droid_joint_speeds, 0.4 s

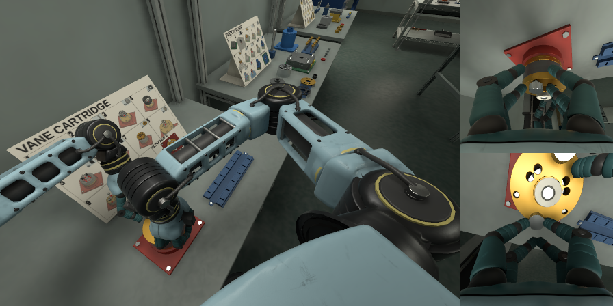R joints 82 26 -90 127 -98 92 -32, 301 -27 114, 0 0 -100, 68 -73 0, 17, tips 18 -16 130, 19 17 130, -19 6 130, -19 -4 131. L joints 81 14 -89 75 -73 99 -27, 412 20 105, -46 -1 -89, 1 -100 0, 33, tips 19 25 131, 19 -24 131, -19 -25 131, -19 25 131. Torso joints 678. Base. Camera 118 -46 574, 53 -38 -76, -58 -81 0

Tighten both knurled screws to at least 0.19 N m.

[0.00, 0.00, 0.00, 0.00, 0.00, 0.00, 0.00, 0.98, 0.000, 0.000, 0.000, 0.000, 0.000, 0.000, 0.000, 0.000, 0.000, 0.000, 0.000, 0.000, -0.03, 0.66, 0.00, 0.72, 0.03, -0.71, 1.36, 0.71, 0.000, 0.000, 0.000, 0.000, 0.000, 0.000, 0.000, 0.000, 0.000, 0.000, 0.000, 0.000, 0.000, 0.000, 0.000, 0.000]
